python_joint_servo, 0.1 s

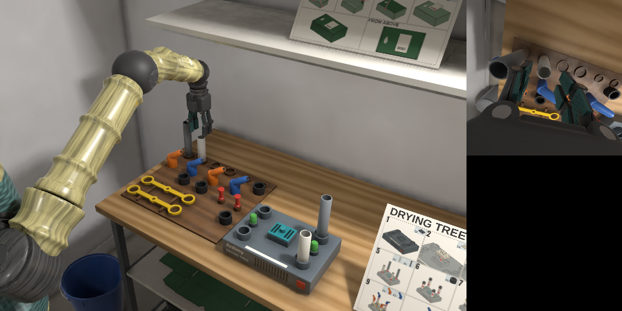R joints 122 -9 15 57 -10 -65 19, 949 8 164, 0 -1 -100, 0 -100 1, 52. Torso joints 596. Camera -209 -933 988, 70 47 -54, 56 -83 0
arm.servo_j([2.130, -0.152, 0.266, 1.000, -0.169, -1.141, 0.337])
arm.gripper.move(0.052)
torso.move(0.596)

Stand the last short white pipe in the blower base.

arm.servo_j([2.124, -0.153, 0.265, 1.004, -0.169, -1.127, 0.338])
